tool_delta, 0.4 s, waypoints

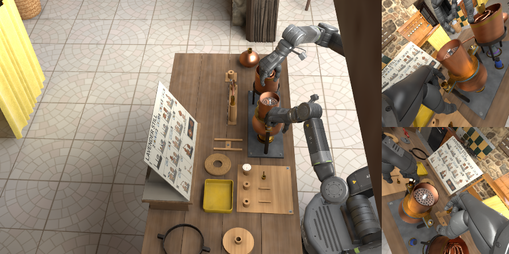R 263 1351 1430, 0 100 0, -91 0 -42, 27, tips 15 18 125, 15 76 125, 7 43 75, -10 40 66, -21 39 60. L 271 1430 1249, -14 99 10, 81 17 -57, 49, tips 15 -3 125, 15 -90 126, 6 -44 74, -10 -41 66, -22 -39 59. Base. Camera 1636, -4 75 66, 100 5 0

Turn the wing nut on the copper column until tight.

R500500500500500500499t500499500i500500500m500500500r500499500l501500500 L510527496499500500501t500500500i500500500m500500499r500500500l500500500 B500501500
